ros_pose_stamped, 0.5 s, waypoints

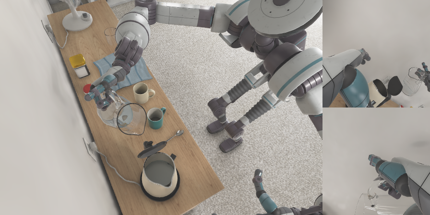R 857 71 427, 14 96 -26, 98 -10 15, 0, tips 84 118 98, 32 56 82, 7 56 70. L 619 424 312, 20 -96 -17, -98 -21 0, 119, tips 21 44 130, 30 -160 131, 6 -160 132. Camera 870 424 1011, -23 -45 -86, -89 46 0
right_pose: {position: {x: 0.8571, y: 0.0708, z: 0.4267}, orientation: {x: -0.559, y: -0.563, z: -0.489, w: 0.362}}
right_gripper: {position: 0.0000}
right_thumb: {thumb_x: 0.0844, thumb_y: 0.1177, thumb_z: 0.0983}
right_index: {index_x: 0.0318, index_y: 0.0565, index_z: 0.0816}
right_middle: {middle_x: 0.0070, middle_y: 0.0561, middle_z: 0.0704}
left_pose: {position: {x: 0.6189, y: 0.4236, z: 0.3122}, orientation: {x: 0.595, y: -0.483, z: 0.500, w: 0.404}}
left_gripper: {position: 0.1190}
left_thumb: {thumb_x: 0.0211, thumb_y: 0.0440, thumb_z: 0.1302}
left_index: {index_x: 0.0302, index_y: -0.1596, index_z: 0.1306}
left_middle: {middle_x: 0.0057, middle_y: -0.1604, middle_z: 0.1317}

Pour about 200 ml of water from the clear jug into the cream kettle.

right_pose: {position: {x: 0.8401, y: 0.1137, z: 0.4264}, orientation: {x: -0.600, y: -0.602, z: -0.449, w: 0.277}}
right_thumb: {thumb_x: 0.0834, thumb_y: 0.1180, thumb_z: 0.0986}
right_index: {index_x: 0.0327, index_y: 0.0584, index_z: 0.0772}
right_middle: {middle_x: 0.0070, middle_y: 0.0583, middle_z: 0.0664}
left_pose: {position: {x: 0.6177, y: 0.4237, z: 0.3128}, orientation: {x: 0.595, y: -0.483, z: 0.500, w: 0.404}}
left_thumb: {thumb_x: 0.0214, thumb_y: 0.0439, thumb_z: 0.1300}
left_middle: {middle_x: 0.0058, middle_y: -0.1602, middle_z: 0.1309}
